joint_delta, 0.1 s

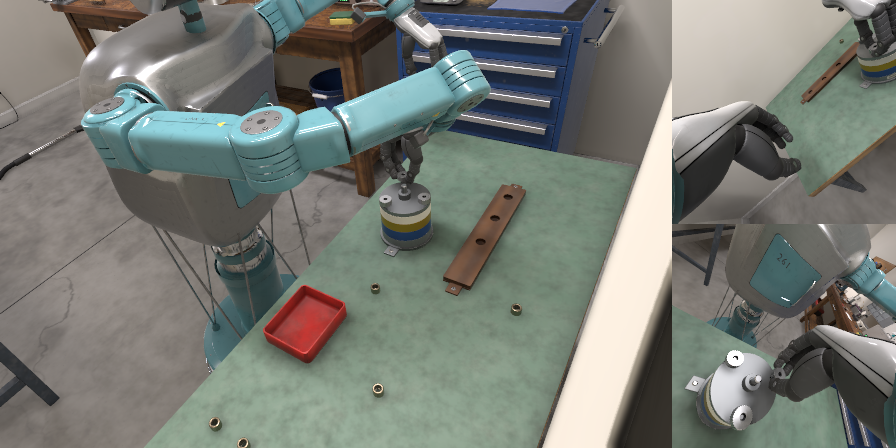R joints 103 9 -87 56 127 -103 -100, 502 -43 111, 0 0 -100, -89 46 0, 14, tips 16 32 124, 23 62 125, 6 61 125. L joints 120 66 -92 130 77 -74 53, 468 225 168, 0 0 -100, -97 25 0, 27, tips 15 -26 125, 23 -68 126, 6 -68 126. Torso joints 235. Base. Camera 722 -700 606, -38 66 -65, 91 39 -14

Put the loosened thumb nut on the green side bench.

R506499504499502494505486t501511497i499495498m500495498 L500500500500500500500501t500500500i500500500m500500500 B500500500
